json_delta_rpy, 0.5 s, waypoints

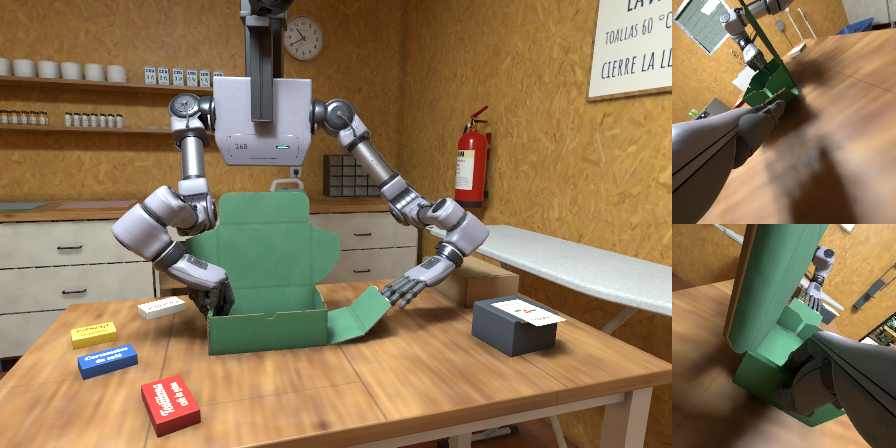R 523 -65 50, -10 8 -99, -11 99 9, 3, tips 13 39 123, 21 57 125, 5 58 125, -12 43 56, -28 40 51. L 458 375 20, 7 -11 -99, -28 95 -12, 29, tips 55 -104 74, 30 -143 97, 5 -153 103, -20 -145 97, -44 -122 86. Base. Camera 1334 123 380, -98 8 -17, 7 100 2

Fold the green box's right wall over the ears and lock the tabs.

{"right": {"position": {"x": -1.2, "y": 1.2, "z": -6.6}, "rotation": {"roll": 0.0, "pitch": 0.1, "yaw": -0.1}, "grip": 0.00, "thumb": {"thumb_x": 5.6, "thumb_y": 29.9, "thumb_z": -15.1}, "index": {"index_x": -1.0, "index_y": -16.2, "index_z": -7.1}, "middle": {"middle_x": 0.0, "middle_y": -14.5, "middle_z": -7.8}, "ring": {"ring_x": -0.1, "ring_y": 0.3, "ring_z": 0.8}, "little": {"little_x": 0.4, "little_y": -0.7, "little_z": 0.5}}, "left": {"position": {"x": 9.5, "y": -65.3, "z": 28.6}, "rotation": {"roll": -4.5, "pitch": -1.1, "yaw": 0.2}, "grip": 0.31, "thumb": {"thumb_x": 0.2, "thumb_y": -0.2, "thumb_z": -0.7}, "index": {"index_x": 0.3, "index_y": 0.3, "index_z": 0.0}, "middle": {"middle_x": 0.0, "middle_y": -2.2, "middle_z": -2.0}, "ring": {"ring_x": -0.1, "ring_y": 0.7, "ring_z": 0.4}, "little": {"little_x": -0.2, "little_y": 0.0, "little_z": -0.1}}, "base": {"forward": 0.0, "left": 0.2, "turn_left": 0.0}}
